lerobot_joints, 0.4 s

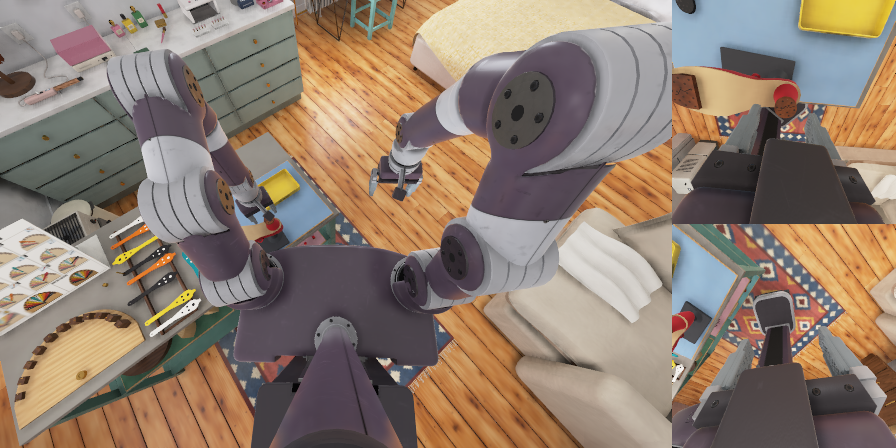R joints -10 3 13 131 0 33 10, 319 -144 1221, 0 0 -100, 0 -100 0, 94. L joints 16 29 28 125 2 -1 17, 309 262 1054, 0 0 -100, 57 -82 0, 65. Torso joints 927. Base. Camera -2 3 1776, 36 1 -93, 2 -100 0
{"right_j1.pos": -9.6, "right_j2.pos": 2.8, "right_j3.pos": 13.0, "right_j4.pos": 131.0, "right_j5.pos": 0.1, "right_j6.pos": 33.2, "right_j7.pos": 9.5, "right_grip.pos": 100, "left_j1.pos": 16.3, "left_j2.pos": 28.5, "left_j3.pos": 27.5, "left_j4.pos": 124.9, "left_j5.pos": 1.8, "left_j6.pos": -1.4, "left_j7.pos": 16.7, "left_grip.pos": 69, "t1.pos": 926.7, "forward.pos": 0.0, "left.pos": 0.0, "turn_left.pos": 0.0}

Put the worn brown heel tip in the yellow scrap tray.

{"right_j1.pos": -9.6, "right_j2.pos": 2.1, "right_j3.pos": 14.3, "right_j4.pos": 130.3, "right_j5.pos": 0.0, "right_j6.pos": 33.4, "right_j7.pos": 9.6, "right_grip.pos": 100, "left_j1.pos": 16.6, "left_j2.pos": 33.7, "left_j3.pos": 24.7, "left_j4.pos": 126.2, "left_j5.pos": 2.6, "left_j6.pos": -5.1, "left_j7.pos": 15.8, "left_grip.pos": 69, "t1.pos": 927.3, "forward.pos": 0.0, "left.pos": 0.0, "turn_left.pos": 0.0}
